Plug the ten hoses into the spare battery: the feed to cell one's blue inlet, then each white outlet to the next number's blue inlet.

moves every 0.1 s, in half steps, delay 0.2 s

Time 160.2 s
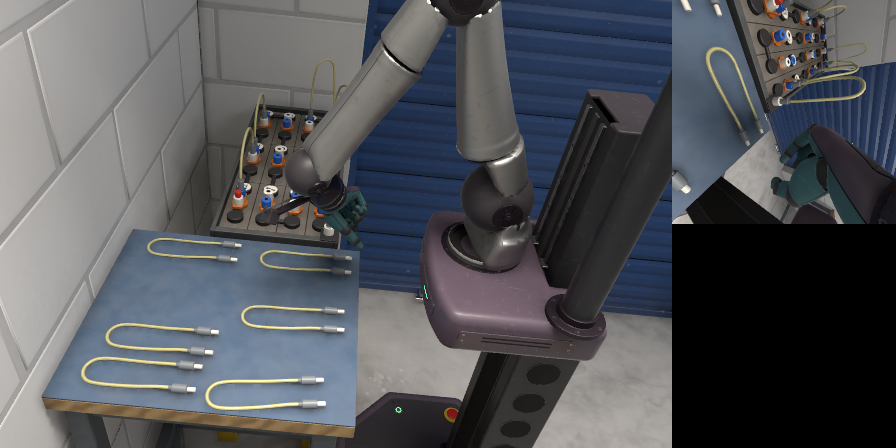C538 R519671454561579489491521597012t515528624i515566625m507543574r490541566l479539559e537546432

R442544338516498482500
R446544349515498484500
R455540368512500487500
R461536385511500488500e447580435
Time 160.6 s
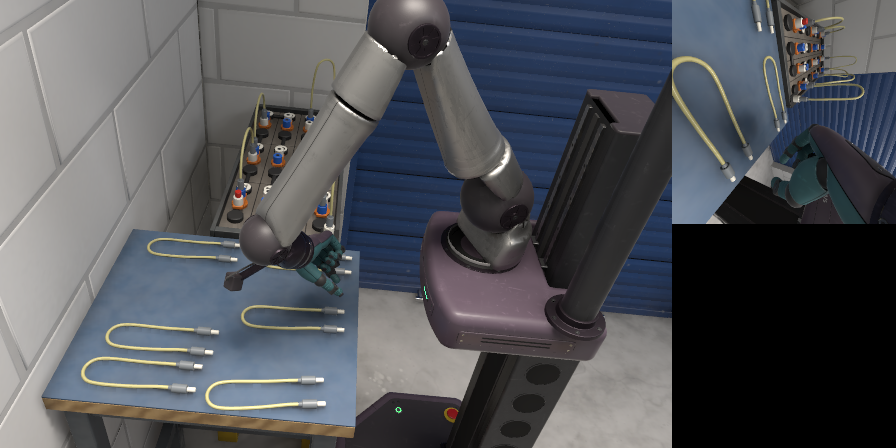C538 R511676432567574497490514599012t515528624i515566625m507543574r490541566l479539559e521557418

R470530404509500492500e458572446
R476526419508500493500e467564455
R481524433506500495500
R485522441507500498500
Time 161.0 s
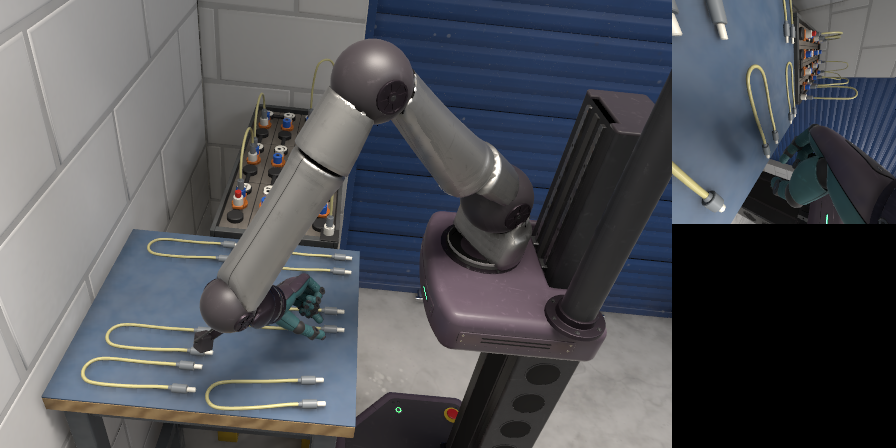C538 R503682410573568503490506599012t515528624i515566625m507543574r490541566l479539559e512570407

R489522449506502499500
R492520454506502499500
R496520462504502501500
R500520470503502502500
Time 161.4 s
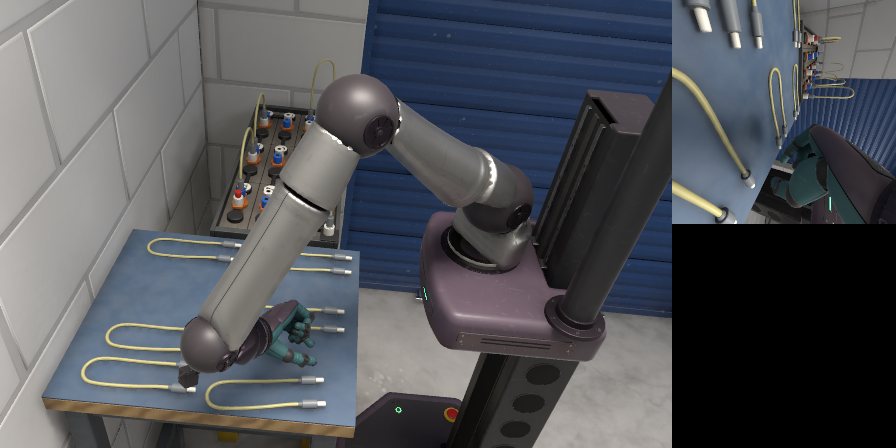C538 R500686400575566506490502599012t515528624i515566625m507543574r490541566l479539559e509577401

R503516480
R503508490
hold
hold
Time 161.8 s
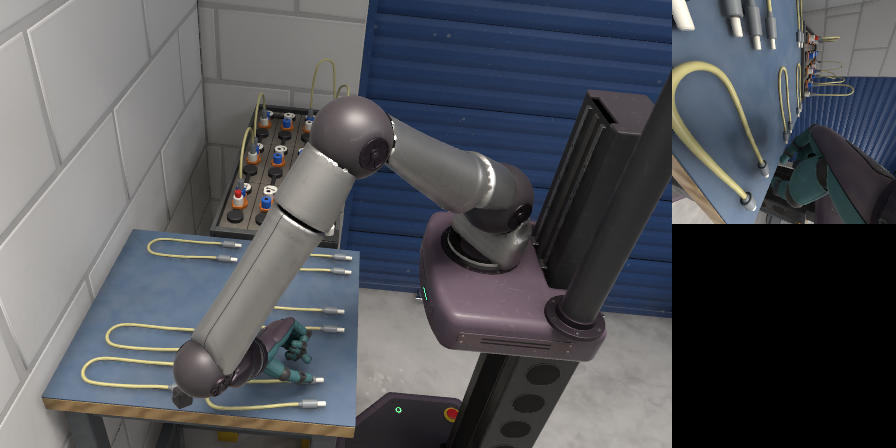C538 R500689395575566507491500600012t515528624i515566625m507543574r490541566l479539559e508582397

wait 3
R504500505
hold
hold
R502498504
hold
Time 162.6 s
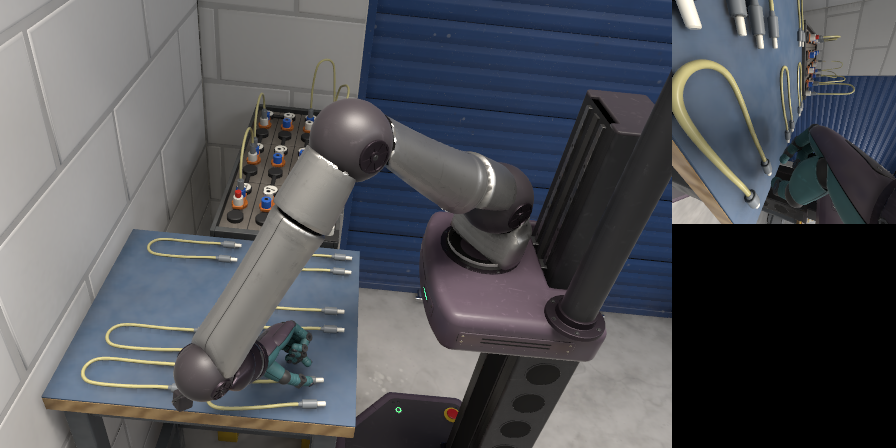C538 R500690394574567506492500600012t515528624i515566625m507543574r490541566l479539559e508582397

hold
R502506501
R502514501
R502520501500502500500
R503522502
